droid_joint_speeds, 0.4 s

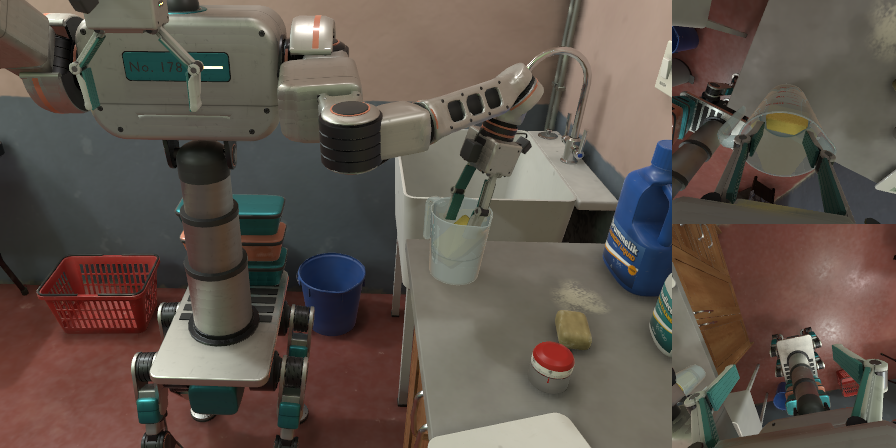R joints 126 4 -87 81 -97 123 -141, 417 40 395, 0 0 -100, 0 -100 0, 144. L joints 87 5 87 122 32 140 -72, 256 572 123, 9 -25 -96, 94 34 0, 67. Torso joints 361. Camera 1204 361 661, -86 -3 -50, -4 100 0

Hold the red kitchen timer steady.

[0.00, 0.00, 0.00, 0.01, 0.00, 0.00, 0.00, 0.00, 0.26, 0.04, -0.17, -0.08, -0.26, -0.04, 0.04, 0.54, 0.000]
